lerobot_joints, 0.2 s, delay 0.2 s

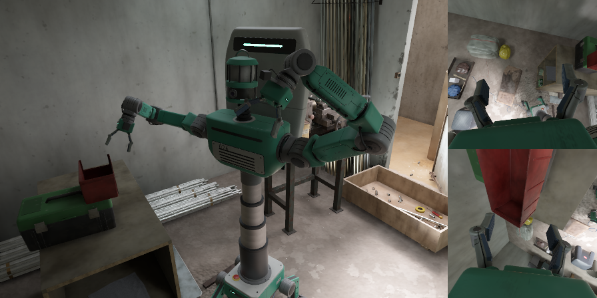R joints 146 93 66 128 -92 -87 -26, 410 -482 377, 59 2 -81, -72 48 -51, 90. L joints 151 59 86 97 110 88 47, 442 344 670, 70 -25 -67, -8 -96 28, 116. Torso joints 404. Base. Camera 1135 854 1007, -67 -61 -43, -65 76 -6
{"right_j1.pos": 146.5, "right_j2.pos": 93.4, "right_j3.pos": 65.9, "right_j4.pos": 128.2, "right_j5.pos": -92.3, "right_j6.pos": -87.1, "right_j7.pos": -26.2, "right_grip.pos": 78, "left_j1.pos": 150.7, "left_j2.pos": 58.7, "left_j3.pos": 85.8, "left_j4.pos": 97.0, "left_j5.pos": 109.8, "left_j6.pos": 87.9, "left_j7.pos": 47.5, "left_grip.pos": 100, "t1.pos": 403.9, "forward.pos": 0.0, "left.pos": 0.0, "turn_left.pos": 0.0}

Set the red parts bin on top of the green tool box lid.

{"right_j1.pos": 148.4, "right_j2.pos": 94.9, "right_j3.pos": 68.1, "right_j4.pos": 132.0, "right_j5.pos": -92.5, "right_j6.pos": -89.3, "right_j7.pos": -24.5, "right_grip.pos": 78, "left_j1.pos": 150.6, "left_j2.pos": 58.6, "left_j3.pos": 85.8, "left_j4.pos": 96.9, "left_j5.pos": 109.8, "left_j6.pos": 87.8, "left_j7.pos": 47.5, "left_grip.pos": 100, "t1.pos": 403.9, "forward.pos": 0.0, "left.pos": 0.1, "turn_left.pos": 0.0}
